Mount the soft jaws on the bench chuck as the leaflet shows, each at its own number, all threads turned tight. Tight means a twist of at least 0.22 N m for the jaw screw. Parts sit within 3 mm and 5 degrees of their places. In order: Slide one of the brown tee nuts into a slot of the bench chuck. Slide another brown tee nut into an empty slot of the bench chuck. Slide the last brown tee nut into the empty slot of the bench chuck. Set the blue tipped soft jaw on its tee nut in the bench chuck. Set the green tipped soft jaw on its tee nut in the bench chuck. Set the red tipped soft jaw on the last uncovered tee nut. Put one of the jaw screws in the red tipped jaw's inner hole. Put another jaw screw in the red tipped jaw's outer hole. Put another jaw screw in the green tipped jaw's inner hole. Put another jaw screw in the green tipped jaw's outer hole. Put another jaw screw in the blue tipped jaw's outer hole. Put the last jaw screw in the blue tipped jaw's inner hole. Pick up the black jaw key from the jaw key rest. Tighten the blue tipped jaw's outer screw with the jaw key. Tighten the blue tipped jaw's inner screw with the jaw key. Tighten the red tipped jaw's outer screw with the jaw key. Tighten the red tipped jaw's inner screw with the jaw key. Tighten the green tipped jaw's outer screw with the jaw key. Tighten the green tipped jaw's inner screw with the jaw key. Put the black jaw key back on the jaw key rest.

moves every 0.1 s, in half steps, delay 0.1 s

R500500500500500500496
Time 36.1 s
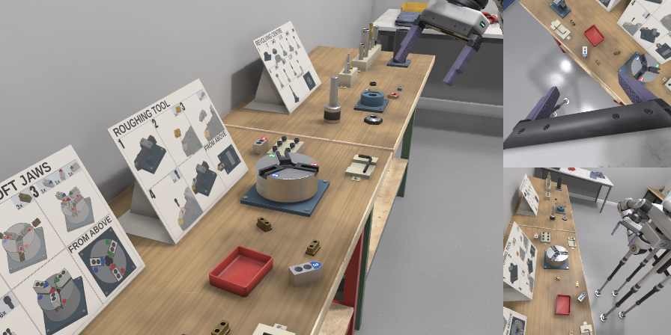C526 R580566496451585483448487584110e660555570

R491508495502498498500
R478522487505496497489
R457542474507494493500e437488499
R441558463507492491492e384506503
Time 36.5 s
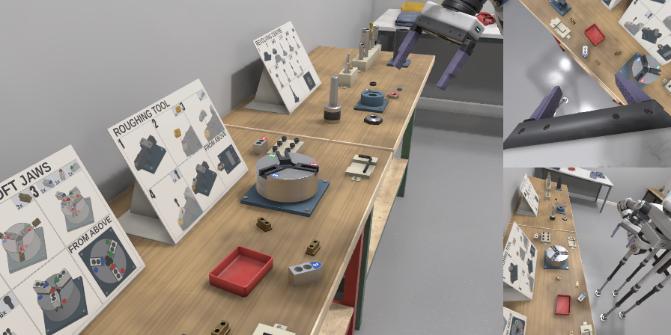C526 R577570494453586484446486583099e658554570

R428568455508490489500e346528502
R424572453510490489492e352528489
R424574451509490491500e366528477
R426572453509490491492e373536470
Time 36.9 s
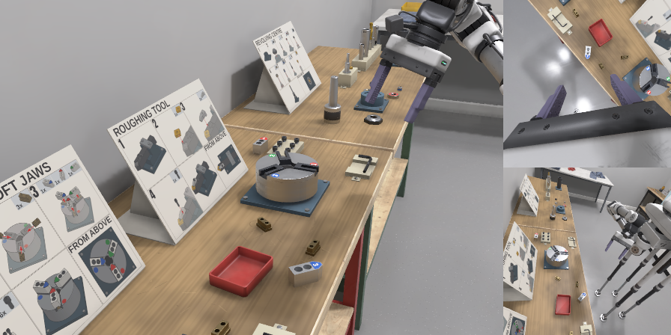C526 R562584485461591486439486578083e629557569

R424572453507490491500e390526462
R422574452508490489493e407512456
R424572453507488491500e416508450
R424572453507488491492e419516448
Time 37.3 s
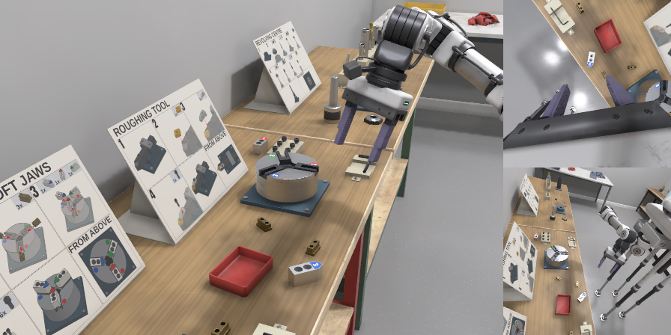C526 R546600474470595489431486572068e605562561

R422572454507490491500
R422572452507490491492
R424572453508488489500
R424572455506488489492
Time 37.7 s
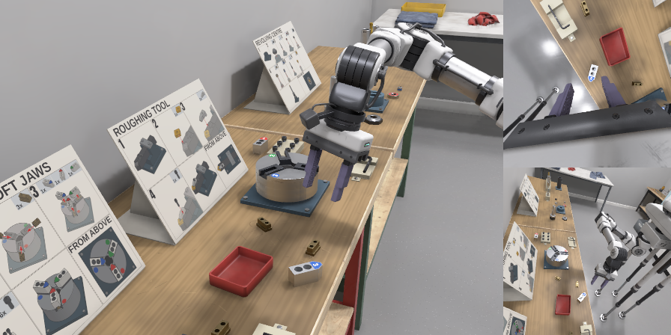C526 R529616464478597493425488565052e588566549

R422572454505490491500
R424572455505490491492
R424572453505488491500
R422572452506488489493
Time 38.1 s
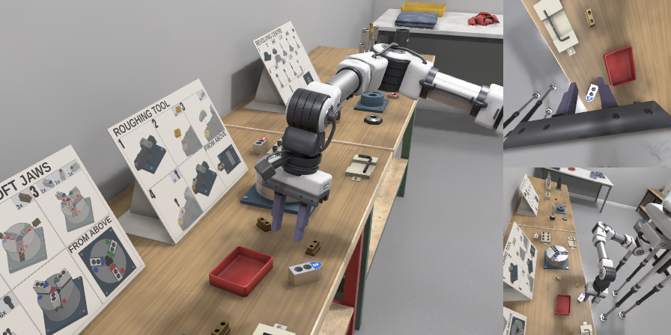C526 R513631454487599496419492558036e573574533

R422572454504490488500
R424572455504490488492
R424572455503490490500
R426570455503490492500
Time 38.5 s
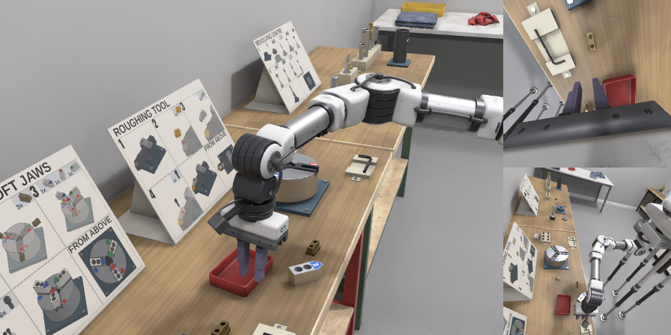C526 R497647444497600499414498550021e563584512

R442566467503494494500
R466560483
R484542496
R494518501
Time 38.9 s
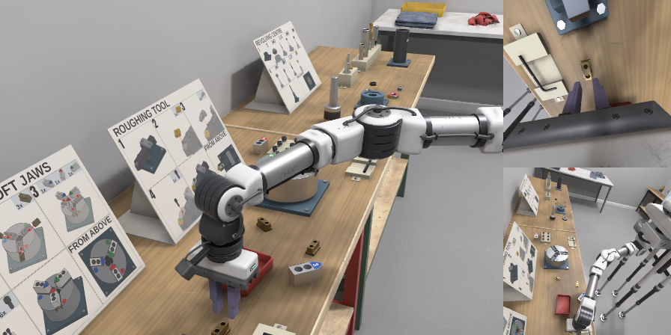C526 R487660438501600501412500547021e559594491

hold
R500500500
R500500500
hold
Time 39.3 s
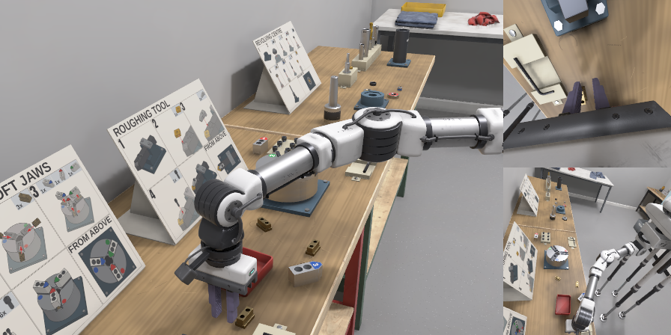C526 R487662438500600500412500547021e559595490

R507498507
R531492525500504500500
R549492539500508500500
R553500542500510500500
